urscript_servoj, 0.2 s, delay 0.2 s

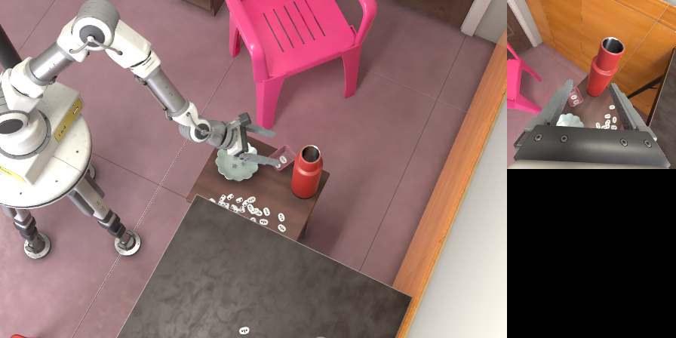R joints 132 -46 144 109 -43 -32 -131, 616 260 230, 67 39 -63, 54 -84 6, 72. Torso joints 163. Camera 894 -408 1943, -16 32 -93, 90 45 0
servoj([2.2961, -0.7959, 2.5198, 1.9009, -0.7585, -0.5593, -2.2802])
rq_move(26)
set_torso([0.163])

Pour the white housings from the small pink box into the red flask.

servoj([2.3462, -1.0582, 2.3961, 1.7937, -0.9538, -0.9907, -2.2441])
set_torso([0.164])
